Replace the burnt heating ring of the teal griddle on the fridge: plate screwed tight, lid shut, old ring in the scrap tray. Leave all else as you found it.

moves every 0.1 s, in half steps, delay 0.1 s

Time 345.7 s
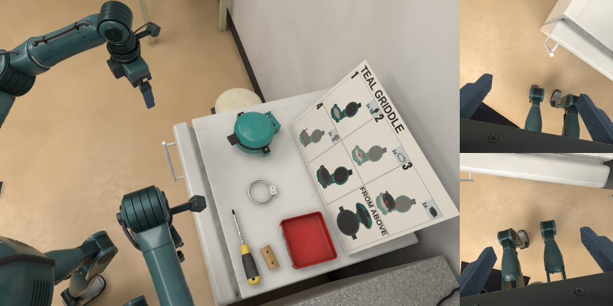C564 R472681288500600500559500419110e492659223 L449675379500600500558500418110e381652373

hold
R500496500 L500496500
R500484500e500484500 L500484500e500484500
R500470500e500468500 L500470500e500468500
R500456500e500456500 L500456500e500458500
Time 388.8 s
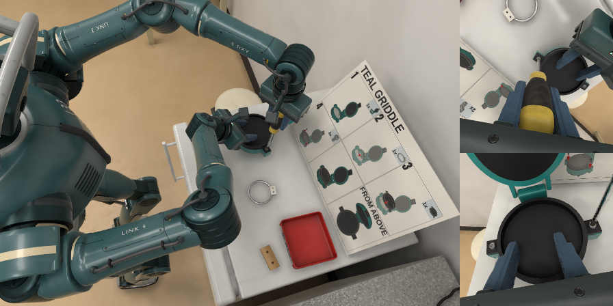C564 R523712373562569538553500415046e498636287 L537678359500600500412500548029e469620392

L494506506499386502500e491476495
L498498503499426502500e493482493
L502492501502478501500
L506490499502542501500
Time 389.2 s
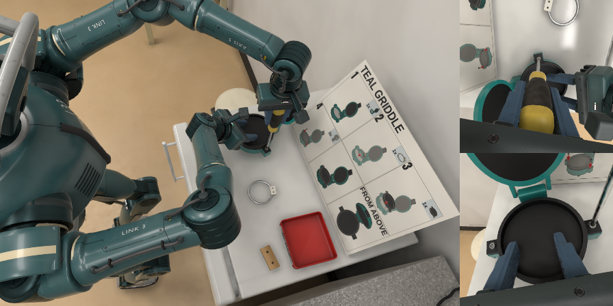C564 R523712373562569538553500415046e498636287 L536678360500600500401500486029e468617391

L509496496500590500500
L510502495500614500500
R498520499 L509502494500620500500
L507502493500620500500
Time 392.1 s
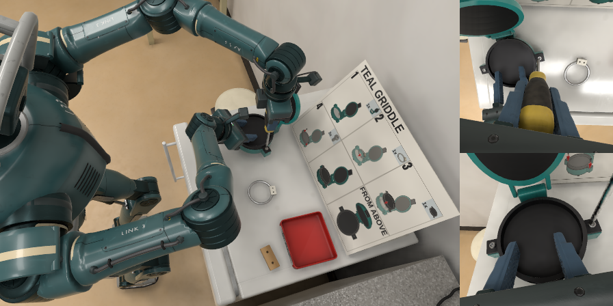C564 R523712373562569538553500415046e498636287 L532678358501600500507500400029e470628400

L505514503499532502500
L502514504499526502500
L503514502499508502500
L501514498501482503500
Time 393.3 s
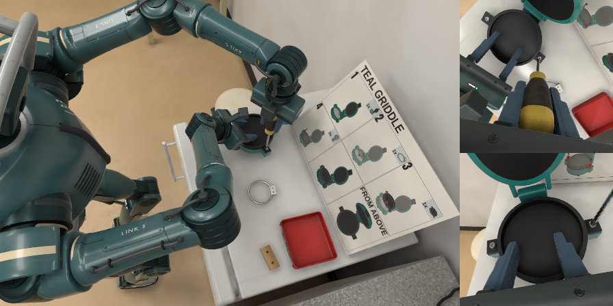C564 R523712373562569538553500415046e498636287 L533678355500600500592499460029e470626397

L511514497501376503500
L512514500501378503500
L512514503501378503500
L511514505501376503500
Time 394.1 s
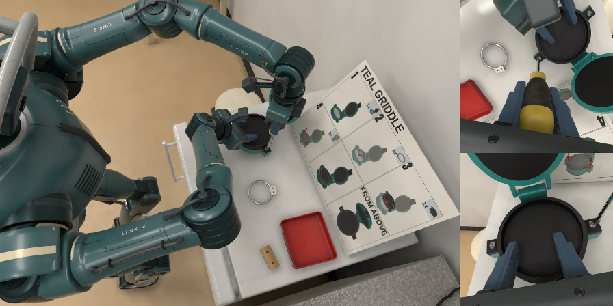C564 R523712373562569538553500415046e498636287 L537677356501600499523500597029e471623392

L504514512501378503500
L502514513500376504500
L500514512500376504500
L496514510501378503500
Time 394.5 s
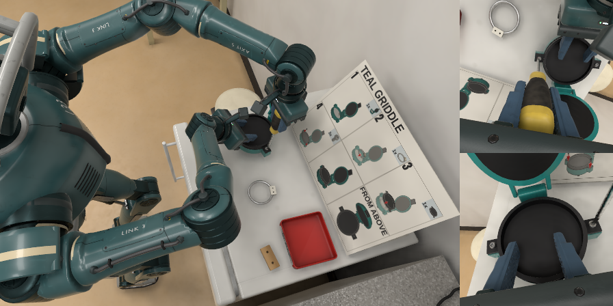C564 R523712373562569538553500415046e498636287 L537677358501600499440501580029e470621392

L495514509501378503500
L493514507498376503500
L493512507498384503500e492482497
L496506502500426504500
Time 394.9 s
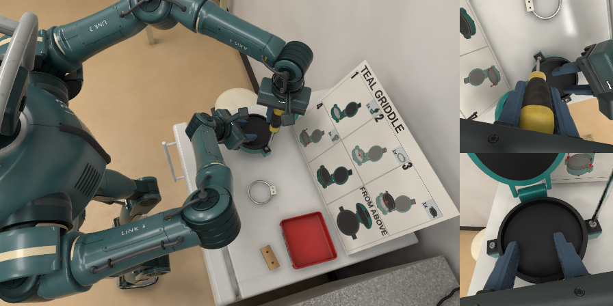C564 R523712373562569538553500415046e498636287 L536677360501600500400501507029e468617392

L500498500501478503500
L504498498501542503500
L508496498500590500500
L510502495500614500500
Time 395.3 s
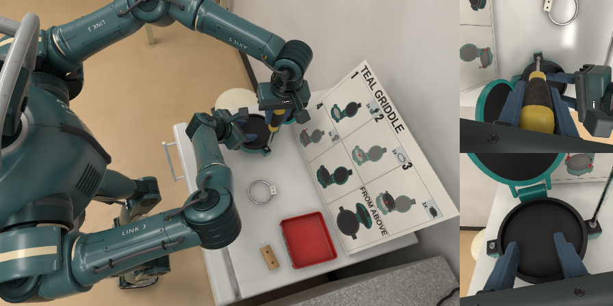C564 R523712373562569538553500415046e498636287 L536677359499600500400499507029e469618391

L509502494500620500500
L508502491500620500500
L505502491501620498500
L504502490501620498500
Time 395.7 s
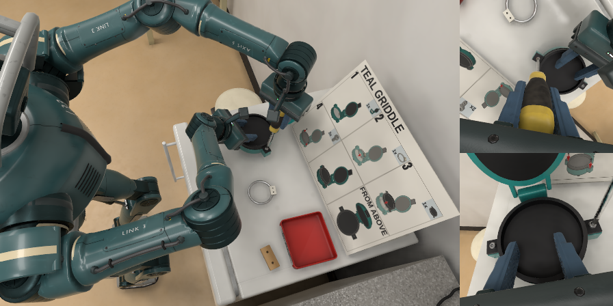C564 R523712373562569538553500415046e498636287 L537677357500600500450500586029e470622391

L501502491500620500500
L498502492500620500500
L495502492500620500500
L494502494500620500500e499500506
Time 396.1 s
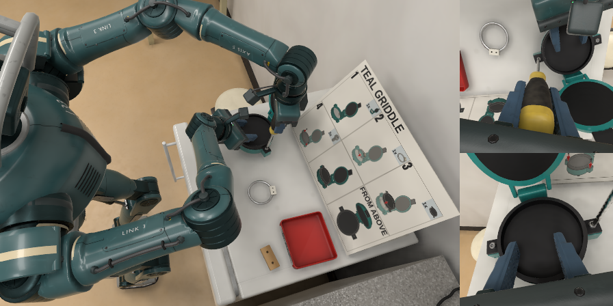C564 R523712373562569538553500415046e498636287 L537677356500600500523500597029e471624392

L493502496500620500500
L492500497500620500500
R499520497 L491502499500622500500
L492502502502622501500
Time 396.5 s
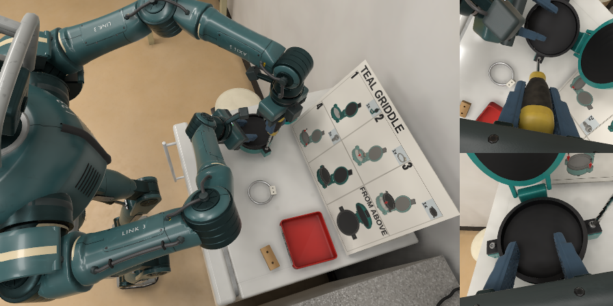C564 R523712373561569538553500415046e498636287 L534677355500600500594500535029e470624394

L492502505502620501500
L494502506500620500500
L495502509500620500500
L495502511502620501500
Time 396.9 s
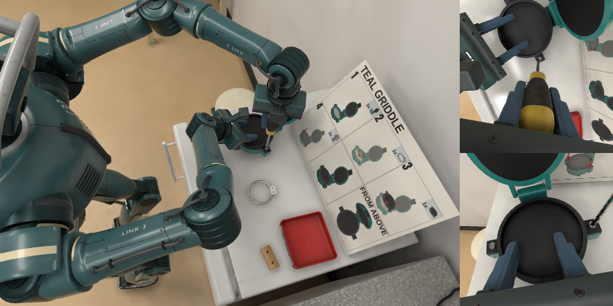C564 R523712373561569538553500415046e498636287 L533677356501600500587500451029e470627398

L498500511502620501500e499504509
L502500513500620500500e501506510
L503502511500612500500e500506507
L503512507500572500500
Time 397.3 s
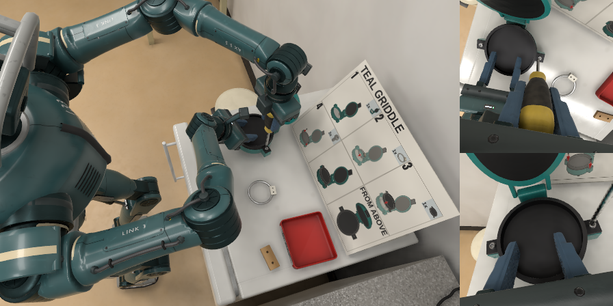C564 R523712373561569538553500415046e498636287 L532677358500600500530500405029e470628400

L503516502500530500500
L502514501
hold
R498522499
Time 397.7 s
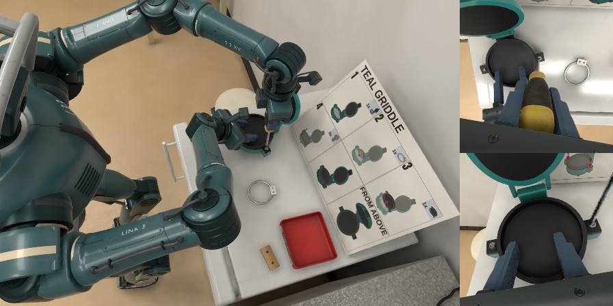C564 R523712373561569538553500415046e498636287 L532677358501600500508500400029e470628401

L503514499501498503500
hold
hold
L503510502
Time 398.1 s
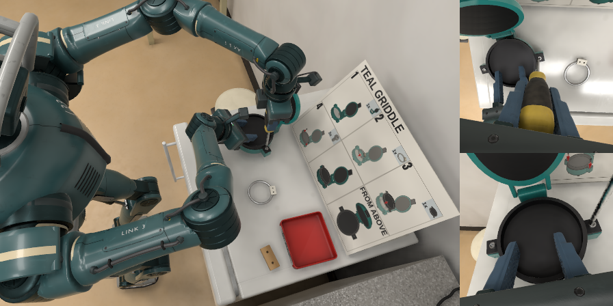C564 R523712373562569538553500415046e498636287 L532677358501600501508501400029e470628400

L504506500
L504502498498500503500
L504498498
L504498498
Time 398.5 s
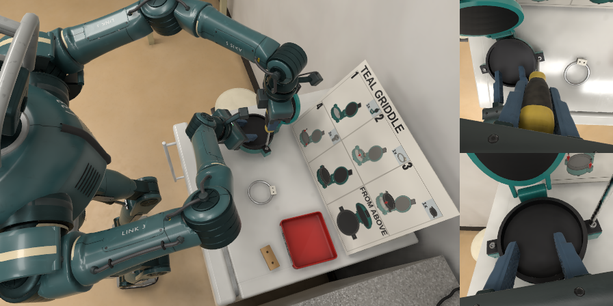C564 R523712373562569538553500415046e498636287 L533677358499600500508500400029e470629399

hold
R499520497
hold
L502502501500506500500
L502500504500546500500
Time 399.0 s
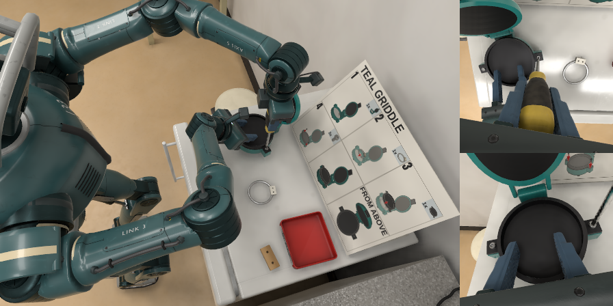C564 R523712373561569538553500415046e498636287 L533677357499600500507500400029e471629399

L505500508501582498500
L505504508501566498500
L502508504
L502510501
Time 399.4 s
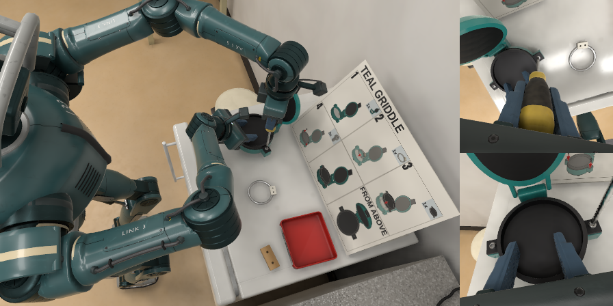C564 R523712373561569538553500415046e498636287 L533677359500600500467500406029e471630400

L501512498500492500500
L499510497499452502500
L499510494499408502500
L501510491499384502500
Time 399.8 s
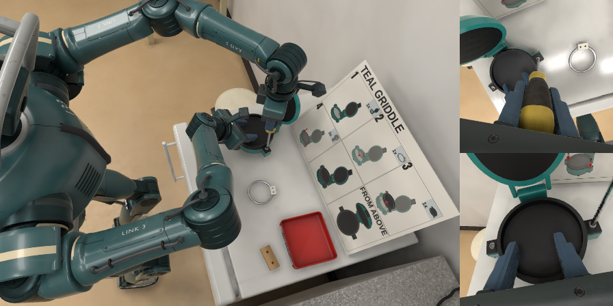C564 R523712373561569538553500415046e498636287 L533678358501600500489500401029e470630400

R498522499 L504508490501380503500e502490485
L505506491499378502500e502486485
L507508493499378502500
L508506495499378502500
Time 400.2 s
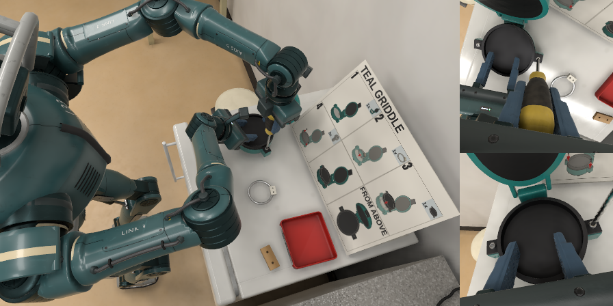C564 R523712373562569538553500415046e498636287 L533678356500600500568500427029e471627397

L509506496499380502500
L511506497499378502500
L512506500499378502500
L512506503499378502500
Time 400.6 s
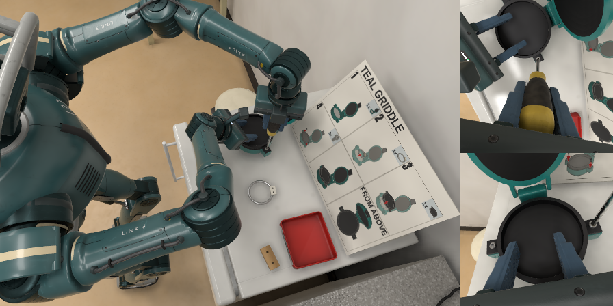C564 R523712373562569538553500415046e498636287 L535678355500600500600500504029e471626395

L512506503500378500500e500488486
L511506505502378501500
L510506506502378501500
L508506510500380500500
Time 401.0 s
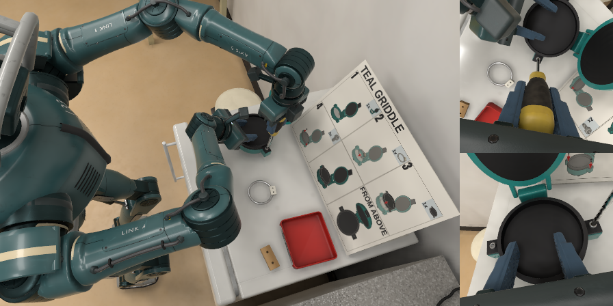C564 R523712373562569538553500415046e498636287 L537678356500600500552500585029e471625392

L507506511500380500500
L504506512499378502500
L503506511501378503500
L501506510501378503500
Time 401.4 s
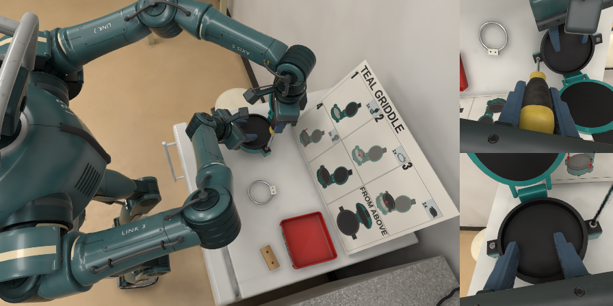C564 R523712373562569538553500415046e498636287 L537678357500600499480501598029e470623392

L498506511502380501500e494482499
L495506509502380501500e493478500
L495506509501378503500e491480499
L494506506501378503500
